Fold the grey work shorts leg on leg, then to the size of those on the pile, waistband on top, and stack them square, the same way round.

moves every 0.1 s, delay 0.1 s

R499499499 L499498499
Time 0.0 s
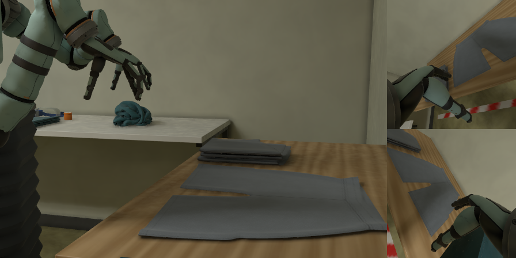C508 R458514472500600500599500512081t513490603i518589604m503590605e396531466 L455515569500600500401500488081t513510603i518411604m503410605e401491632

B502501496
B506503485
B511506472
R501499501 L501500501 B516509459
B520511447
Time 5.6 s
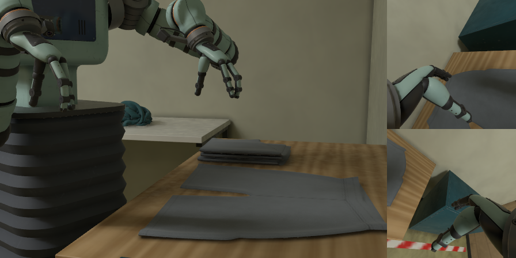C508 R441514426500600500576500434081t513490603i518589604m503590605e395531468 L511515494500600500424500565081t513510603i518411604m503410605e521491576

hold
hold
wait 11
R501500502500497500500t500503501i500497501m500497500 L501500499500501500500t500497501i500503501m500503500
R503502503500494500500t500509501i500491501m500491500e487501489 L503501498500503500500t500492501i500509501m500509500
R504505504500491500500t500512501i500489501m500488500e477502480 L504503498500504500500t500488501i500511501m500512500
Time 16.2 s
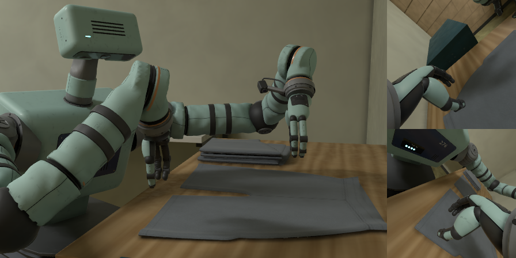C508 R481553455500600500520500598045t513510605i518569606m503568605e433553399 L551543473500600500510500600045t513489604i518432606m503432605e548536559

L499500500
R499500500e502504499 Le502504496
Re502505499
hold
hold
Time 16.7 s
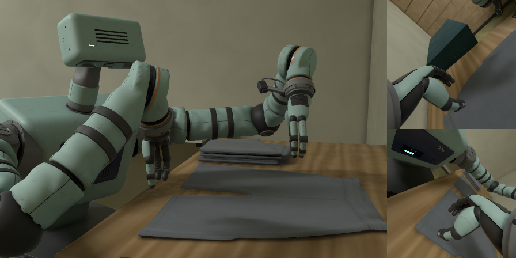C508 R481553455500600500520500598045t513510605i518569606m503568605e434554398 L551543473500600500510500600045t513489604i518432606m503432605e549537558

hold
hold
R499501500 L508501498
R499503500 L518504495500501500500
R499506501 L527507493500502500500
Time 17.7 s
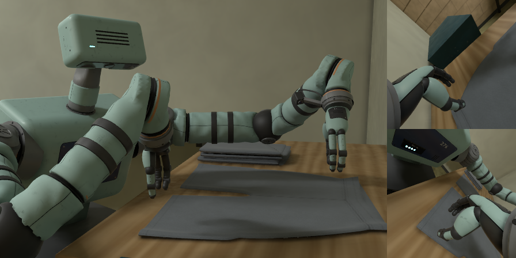C508 R481560456500600500520500598045t513510605i518569606m503568605e432560399 L574551468499600500515500599045t513489604i518432606m503432605e549542546

R499517501 L527526493500502499500
R499519501 L523528494500502498500
R498519500e496521506 L519530495500502498500
R498518500 L514531497
R499515500 L508526498
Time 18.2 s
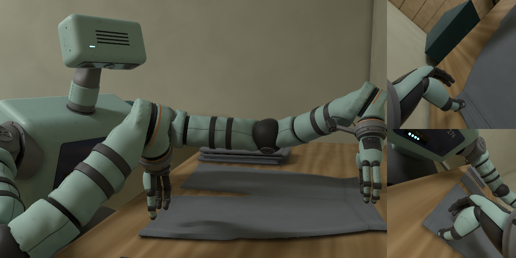C508 R481569456500600500520500598045t513510605i518569606m503568605e430568401 L587566464499600500519500598045t513489604i518432606m503432605e548546538

R499511501 L504518499500500499500
R499506501 L501509500
hold
hold
hold
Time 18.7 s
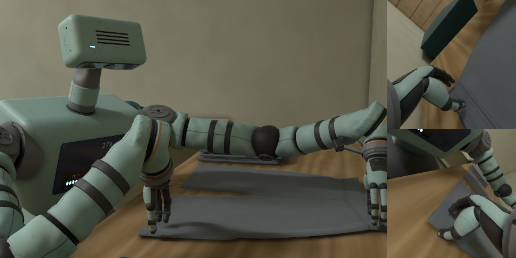C508 R481575456500600500520500598045t513510605i518569606m503568605e429572402 L590575464500600500520500598045t513489604i518432606m503432605e547549536

L499499501
hold
R499501500 L498501500
R499504500 L498503500
R499505500 L498505501
R498505500 L498505501
R498505501 L499504501
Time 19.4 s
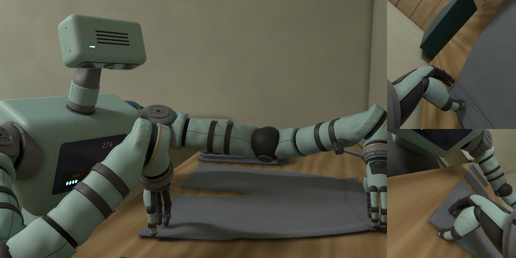C508 R481577456500600500520500598045t513510605i518569606m503568605e428574402 L590577464500600500520500598045t513489604i518432606m503432605e547550536

R499505501 L498504500
L498502500
R499502500500500501500
hold
hold
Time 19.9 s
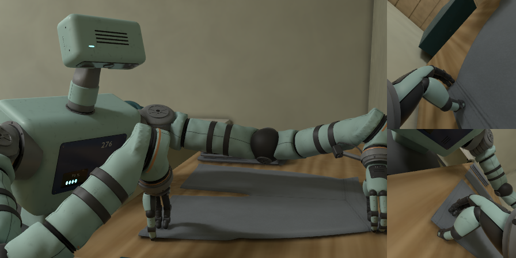C508 R481578456500600501520499598045t513510605i517568605m503567605e427575403 L590578464501600500520500598045t513489604i518432606m503432605e547551536

Rt500504500i500495500m500496501 L499502502t500495500i500505500m500505500
R500502502 L499502503
R500503502t500504500m500495500 L499502503t500495500i500505500m500505500
R500503501t500504500i500495500m500495500 L500502502t500495500i500506500m500505500
R500503501t500504500i500495500m500495500 L500502502i500506500m500505500
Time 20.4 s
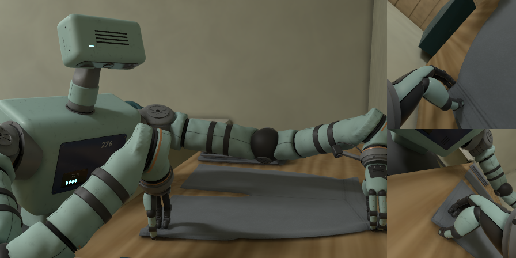C508 R481578457500600501520499598037t513514605i517564605m503564605e428575403 L590578465501600500520499598036t512486604i518437606m504437605e547551536

R500503502t500504500i501495500 L500502502t501496500i500506500m500505500
Rt500505500i501495500m501495500 L500502502t501496500i500507500m500505500
R500503501t500505500i500495500 L500502503i500507500m500505500
R500503501t500505500i500495500m500496500 Lt500496500i500507499m500505499
R500503501t500505499i500495500m500496500 L500502502t500496500i500508499m500505500
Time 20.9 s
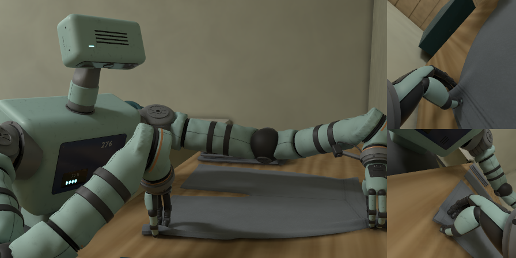C508 R481578458500600501520499598025t513521605i518559605m503558605e429575404 L590578466501600500520499598023t512481604i518447606m504445605e547552537

R500503501t500505500i500495500m500496501 L500502503i500507499m500505500
R500503501t500505500i500495500m500496501 L500502503t500496500i500506500m500505500
R500503501i500495500m500495500 L500502502t500496501i500505500m500505500
R500503501t500505500i500495500m500495500 L500502502i500506500m500505500
R500503501t500505500i500495500m500495500 L500502503t500495500i500507499m500505500
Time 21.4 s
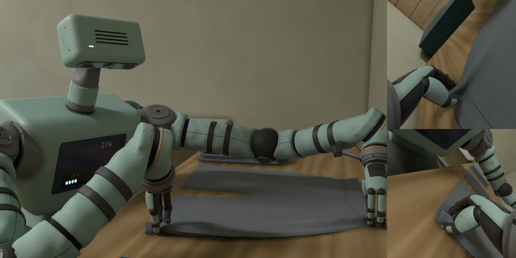C508 R482578459500600501520499598014t513526605i517553605m503552605e429575404 L590578467501600500520500598011t512476605i518454606m504453606e547552538

R500503501t500506500i500495500m500495500 L500503503t500494500i500507498m500506500
Rt500506500i500499500m500495500 Lt500494500i499505499m500506500
Rt500508499m500495500 Lt500498500i499503499m500506499
Rt500505498i500497499m500499499 Lt501490497i498508497
Rt502519493i500488496m500495497 Lt503475491i498517492m501509495
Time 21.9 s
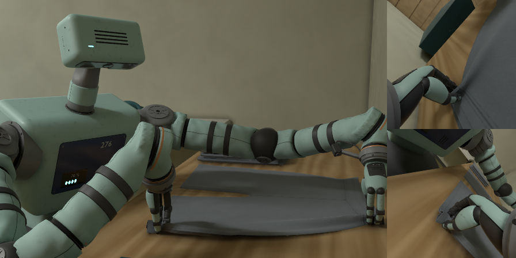C508 R482578460500600501520499598007t512530605i517551605m503548605e430575404 L590578467501600500520500598005t512475605i518457606m503458606e547552539

Rt504530485i499480492m501490495 Lt505464482i497524486m501513492
Rt506536479i499475488m501487494 Lt506461479i497526485m501513492
Rt506533480i497478489
hold
Lt506462479i496526484m502513492
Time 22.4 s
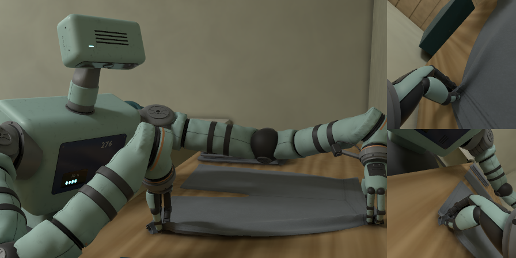C508 R482578460500600501520500598000t511535604i518547605m504548605e430575404 L591578468501600500520500598001t512472605i518458606m503459605e547552539

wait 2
R499502499
R500497500e502502502 L499500501
R500491502 L499497501
R500483504i498478488 L500493502
R500476507 L499488504
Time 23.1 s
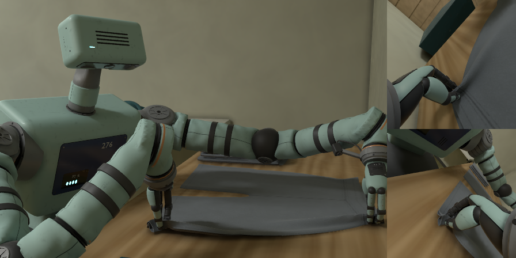C508 R482576460499600500520500598000t511535604i518546605m504548605e431575404 L591578467500600500520500598001t512472605i518458606m503459606e548552539

R500473509 L498486504
R500472510 L498486504
R501471510e514480502 L499487504
R501471512e515481504 L499489503
R501472514 L499490503
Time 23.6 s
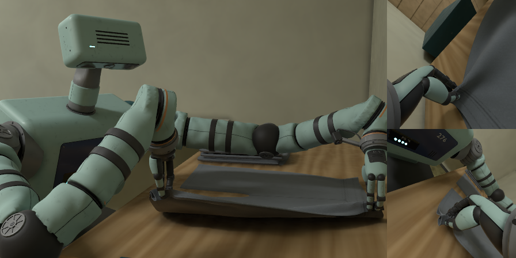C508 R483561465499600500520500598000t511535604i518546605m504548605e438562403 L591571469500600500520500598001t512472605i518458606m503459606e548548540

R502472515 L499490504
R502473516 L499490504
R502474516 L499491503
R502475517 L499492503
R502476518e515484512 L499492504
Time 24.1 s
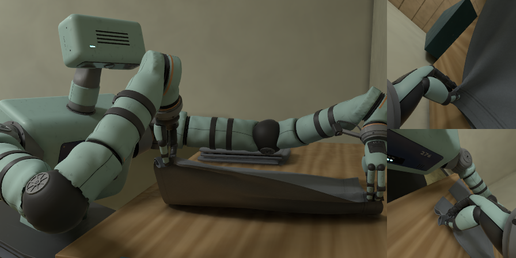C508 R485546474499600500520500598000t511535604i518546605m504548605e447548406 L592567471500600500520500598001t512472605i518458606m503459606e548546541

R502478520 L499492505
R503479521 L499492504
R503479522 L499492504
R502480523 L499493505
R502482522 L499493505
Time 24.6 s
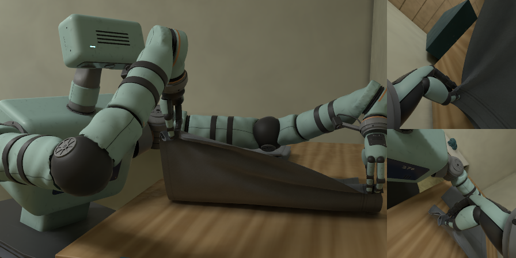C508 R487535486499600500520501598000t511535604i518546605m504548605e455537414 L592563473500600500520500598001t512472605i518458606m503459606e549544542

R503485520 L499494504
R502488516 L498495503
R500492512 L498496502
R499495506
hold
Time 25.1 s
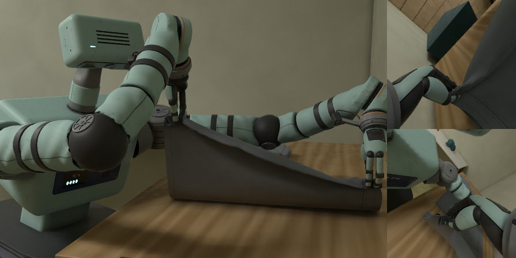C508 R489529495499600500520500598000t511535604i518546605m504548605e460529421 L592561475500600500520500598001t512472605i518458606m503459606e549543543

hold
hold
hold
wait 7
Le500493499
Le501486503
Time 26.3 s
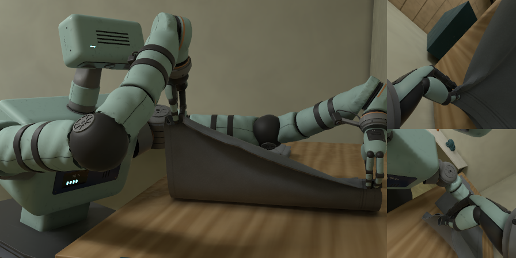C508 R489529495499600500520500598000t511535604i518546605m504548605e460529422 L592561475500600500520500598001t512472605i518458606m503459606e549543543

Le501483504
Le501483503
Le500483502
Le499484501
Le499484498
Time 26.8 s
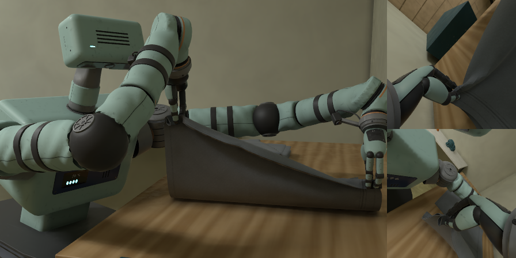C508 R489529495499600500520500598000t511535604i518546605m504548605e460529422 L592561475500600500520499598001t512472605i518458606m503459606e549534547

Le499486496
hold
hold
hold
hold
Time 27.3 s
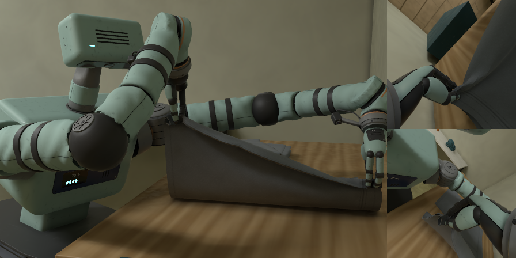C508 R489529495499600500520500598000t511535604i518546605m504548605e460529422 L592561475500600500520500598001t512472605i518458606m503459606e548528548

B497505499
B492513497
B487523494
B481532492
B477539491
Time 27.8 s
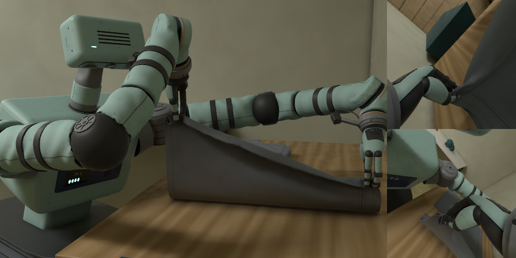C508 R490529499500600501521500598000t511535604i518546605m504548605e460529428 L593561479500600501521499598001t512472605i518458606m503459606e550528554

B473545490
B470551488
B468555487
B467556487
B467556487
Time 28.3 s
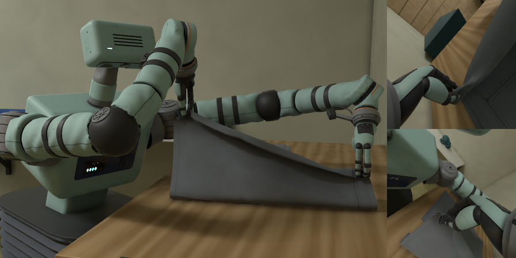C508 R494529526499600500525500597000t511535604i518546605m504548605e461529455 L596561501500600500525500597001t512472605i518458606m503459606e556528577

B468555487
B470552487
B473547489
B476541491
B480534492
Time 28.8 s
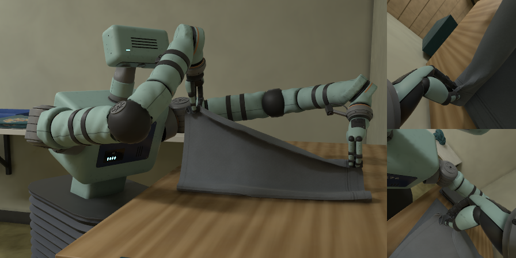C508 R501529556499600500530500595000t511535604i518546605m504548605e464529485 L602561526500600500530500596001t512472605i518458606m503459606e565528602

B485526494
B490517496
hold
hold
hold
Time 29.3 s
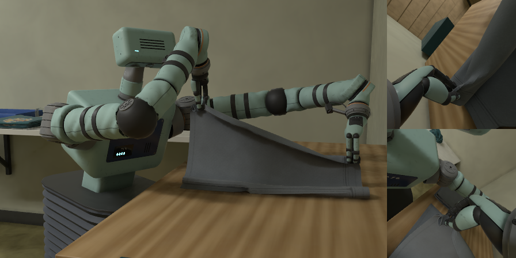C508 R504529568499600500532500595000t511535604i518546605m504548605e466529498 L604561536500600500531500595001t512472605i518458606m503459606e569528613

hold
hold
hold
hold
hold
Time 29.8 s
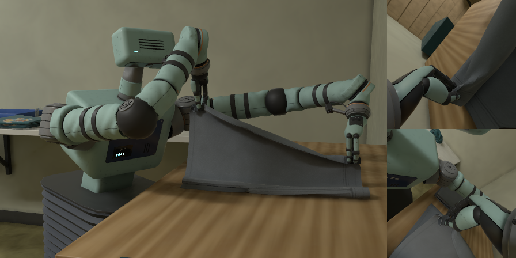C508 R504529568499600500532500595000t511535604i518546605m504548605e466529498 L604561536500600500531500595001t512472605i518458606m503459606e569528613

hold
hold
hold
R498498496 L497497498
R497497491500499500500 L497496494500499500500
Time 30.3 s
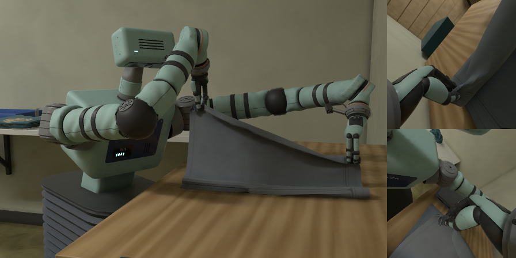C508 R504529567499600500532500595000t511535604i518546605m504548605e466529498 L604561535500600500531500595001t512472605i518458606m503459606e569528613

R495496485500498500500 L496494490500498500500
R495495481500497500500 L495493488500497500500
R495495479500497500500 L495492487500497499500
R494494477500497499500 L495492485500497499500
R494493476500496499500 L495492484500496500500
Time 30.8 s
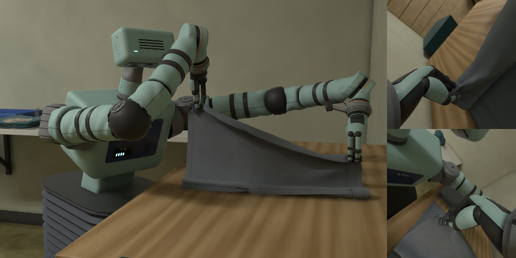C508 R503528559499600500528500596000t511535604i518546605m504548605e462529494 L603559530500600500528500596001t512472605i518458606m503459606e568527609

R495494475499496500500 L495491484499496500500
R495495477499497500500 L495492486499497499500
R495495481500497500500 L495493488500497499500
R496496485 L496493491
R496496489499499500500 L497495494499499500500
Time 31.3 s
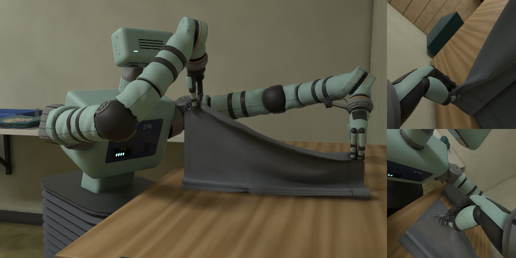C508 R500525546500600500521500598000t511535604i518546605m504548605e456529488 L601556521500600500521500598001t512472605i518458606m503459606e566525601

R497497495 L497497497499499500500
hold
hold
hold
hold
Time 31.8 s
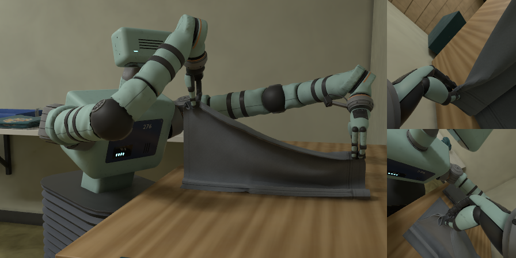C508 R500525543500600500520500598000t511535604i518546605m504548605e454528487 L601555519500600500520500598001t512472605i518458606m503459606e565525599

L497498501
L496498501
hold
hold
hold
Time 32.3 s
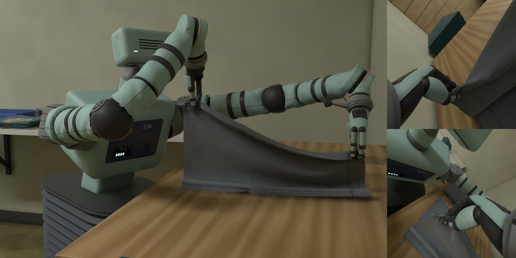C508 R500525543500600500521500598000t511535604i518546605m504548605e454528487 L600555519500600500520500598001t512472605i518458606m503459606e565525600

hold
hold
hold
hold
R498497497500502500500 L498496500499500500500
R497495493500504500500 L497494499497500501500
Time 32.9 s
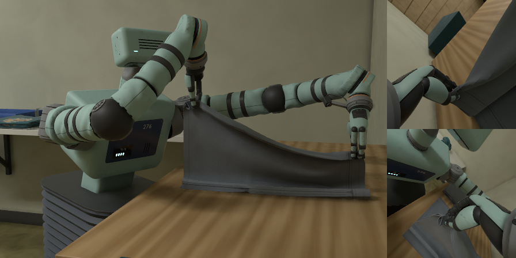C508 R500525543500600500521500598000t511535604i518546605m504548605e454528487 L600555519500600500520500598001t512472605i518458606m503459606e565525600

R496492489500506500500 L496492497495500501500
R495491487500508500500e492500494 L497491496493500501500
R495490484500510500500 L497490495492500501500
R495489483500511500500 L497489494491500502500
R495489484500510499500 L497489494491500502500
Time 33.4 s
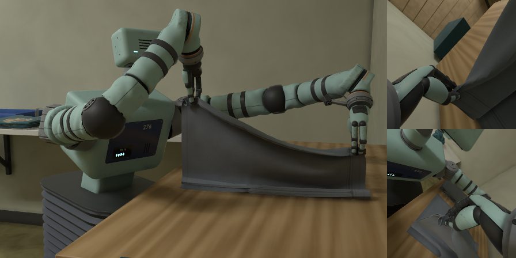C508 R498521537500600500533500594000t511535604i518546605m504548605e450526484 L600551517498599489520511597001t512472604i518458606m503459606e566526601

R495490486500509499500 L496490496492500501500
R496492489500507500500 L497492497494500501500
R497494492500505500500 L498494498496500501500
R498496496
L498498500499500500500
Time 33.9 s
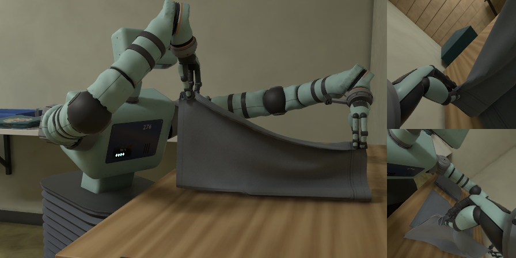C508 R497517529500600500547500588000t511535604i518546605m504548605e443523481 L599547514495597477520524595001t512472604i518457606m503459606e566527603

hold
hold
hold
hold
hold
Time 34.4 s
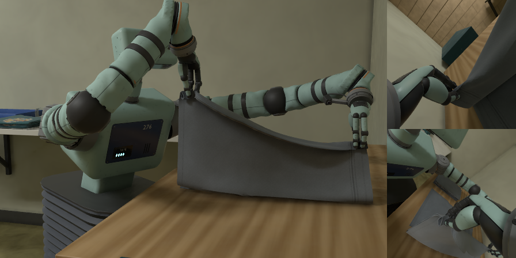C508 R497517529500600500548500588000t511535604i518546605m504548605e443523481 L599547513495597476520524595001t512472604i518457606m503459606e567527603

hold
hold
hold
hold
hold
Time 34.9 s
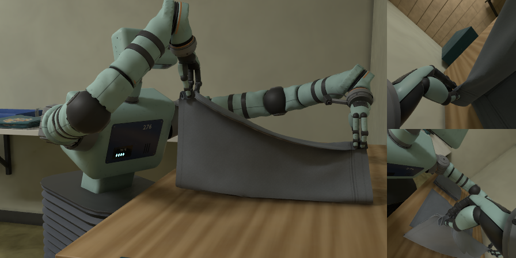C508 R497517529500600500548500588000t511535604i518546605m504548605e443523481 L599547513495597476520524595001t512472604i518457606m503459606e567527603

hold
hold
hold
hold
hold
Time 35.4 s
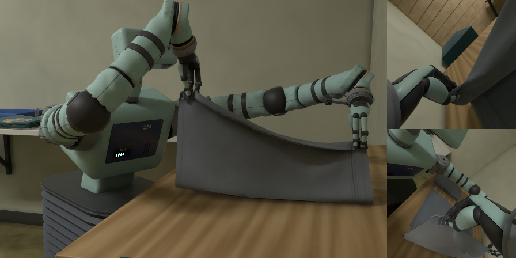C508 R497517529500600500548500588000t511535604i518546605m504548605e443523481 L599547513495597476520524595001t512472604i518457606m503459606e567527603

hold
hold
hold
hold
hold
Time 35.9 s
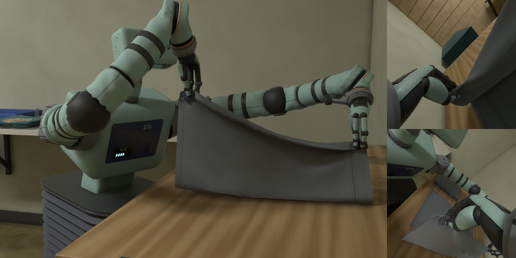C508 R497517529500600500548500588000t511535604i518546605m504548605e443523481 L599547513495597476520524595001t512472604i518457606m503459606e567527603

hold
hold
hold
hold
hold
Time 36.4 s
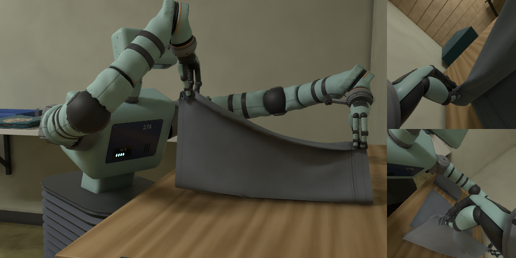C508 R497517529500600500548500588000t511535604i518546605m504548605e443523481 L599547513495597476520524595001t512472604i518457606m503459606e567527603

R499499505500499500500 L498500503
R500499511500497500500 L499502506
R501500517500496500500 L500504509
R502501521500494500500 L500505510
R503503524500493500500 L501507511
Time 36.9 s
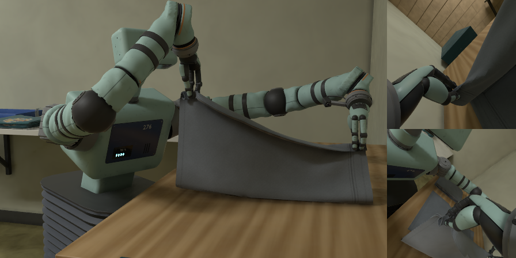C508 R498518536500600500542500591000t511535604i518546605m504548605e447523483 L600550516495597476520524595001t512472604i518457606m503459606e568529607

R503504526500493500500 L501508513
R503505526500493500500 L501509513
R503507526500493499500 L501508513
R503510525500494499500 L501509513
R503512525501494500500e519516513 L500509513
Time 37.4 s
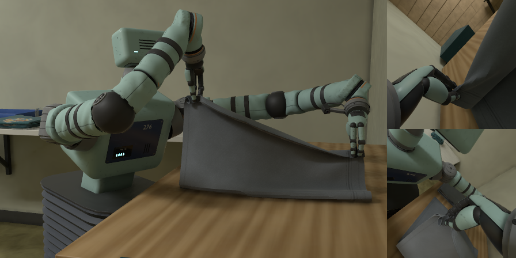C508 R501522549500600499530501595000t511535604i518546605m504548605e455524488 L601555522495597476520524595001t512472604i518457606m503459606e569531613

R503513524501493500500 L501508512
R503513522500494500500 L501508512
R502515521499496500500 L500508511
R502516521497498500500 L500507510
R502517519496499500500 L500506510
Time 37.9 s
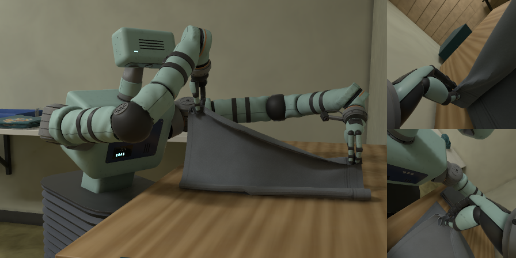C508 R503531561500600498521502598000t511535604i518546605m504548605e464530495 L602561529495597476520524595001t512472604i518457606m503459606e570534620

R502518518496500501500 L500506510499500500500
R501520518496500501500 L500507509
R501521518496500500500 L500506509
R502521517496500500500 L500505508
R502521516495500501500e510512513 L500505508499500500500
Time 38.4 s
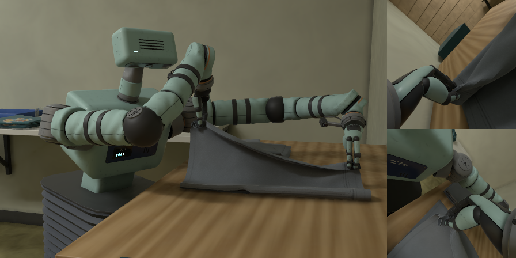C508 R505544572498599489520511597000t511535604i518546605m504548605e470535502 L604565534495597475520525595001t512472604i518457606m503459606e571536626

R501521517495500501500e509512513 L500505508
R502521517496500500500e507506511 L500504507
R502520516496500500500e505500508 L499504507
R501521516496500501500 L499504506
R501521516496500501500 L500504506
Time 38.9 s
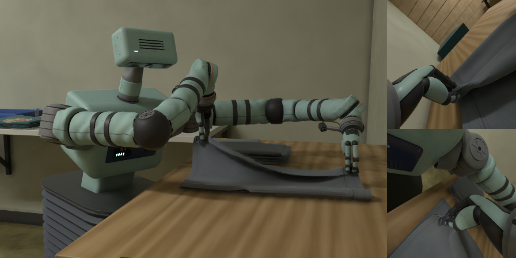C508 R507556581496598480520520596000t511535604i518546605m504548605e474537509 L604569538495597474520526595001t512472604i518457606m503459606e571538630

R502521516496500500500 L500504507
R502522515495500500500 L500503507
R501522514495500501500 L500503506
R501520513495500501500 L499503506
R501518512495500500500 L499502505
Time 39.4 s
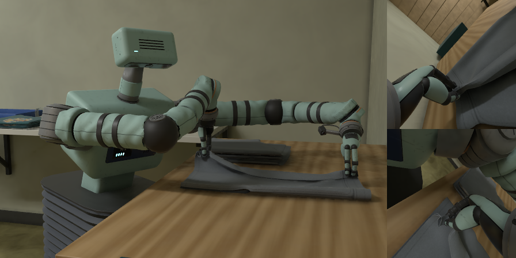C508 R508568588493596472519529594000t511535604i518546605m504548605e478540515 L605572541495597474520526595001t512472604i518457606m503459606e571539632

R500514509496500500500 L499501504
R499509506497500500500 L499500504
R499504503t507533479 L499499502
hold
hold
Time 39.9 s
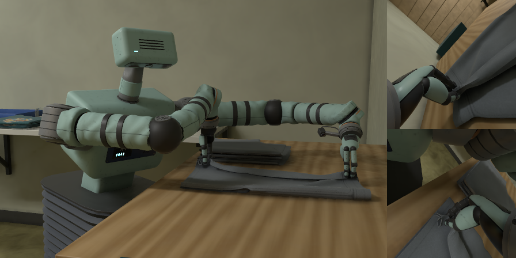C508 R509574591493594466519534592000t511535604i518546605m504548605e480541521 L605573543495597474520526595001t512472604i518457606m503459606e570539634

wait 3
L499498500
hold
hold
R499498501t506533480i498479489 L499497501t505463480i496526484
R499498502t505522489i499488494m500495497 L499497502t503474489i498516492m501504496
R499498503t502498499i500505500m500508500 L499496503t501497498i499495499m500487500
R499498503t501480501i500518501m500514500 Lt501514500i500481500m500478499
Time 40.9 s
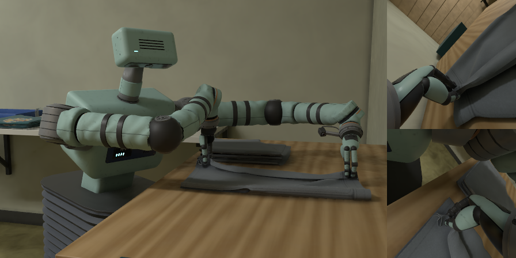C508 R509574592493594466519534592000t511535604i518546605m504548605e480541521 L606573543495597474520526595002t512472604i518457606m503458606e570539634

R499498502t502477501i500519501m500516500 L499497502t501518500i500478499m500480499
R499498502t501480500i499515500m500512500 L499497502t501517501i500480499m500486500
R499497503t500491500i500505500m500506500 L499497502t500507500i500492499m500494500
R499497503t500498500 L498496502i500499500
R499498502 L498496502t500499500
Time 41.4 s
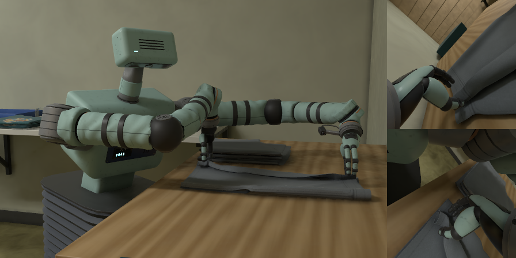C508 R510573593493594466519534592041t513513604i518566605m503566605e481541522 L606572544495597474520526595042t513488604i517433605m503434605e570539634

R499498502 L499497502
R499498502 L499497502
R499498502 L499497503
R499498502 L499496503
R499498502
